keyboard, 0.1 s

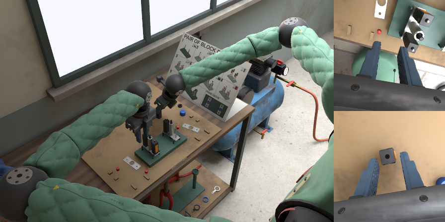R -39 975 1113, -33 90 30, 65 -2 76, 33. L -101 870 832, 0 100 0, 67 0 74, 27. Camera 1050, -1 66 75, 100 1 0

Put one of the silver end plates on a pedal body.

R> d2 r6 s1 q6 l3 L> a11 f18 w1 z13
